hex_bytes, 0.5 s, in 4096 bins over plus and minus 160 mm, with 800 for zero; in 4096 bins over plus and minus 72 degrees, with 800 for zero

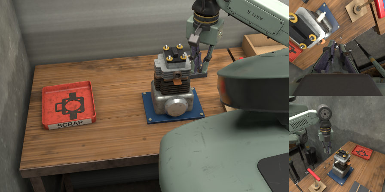R 147 616 822, 0 100 0, 88 1 -48, 13. Base. Camera 846, -1 66 75, 100 2 0

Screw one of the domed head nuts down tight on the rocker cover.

8293C567E7FF7FF66AF15800800800
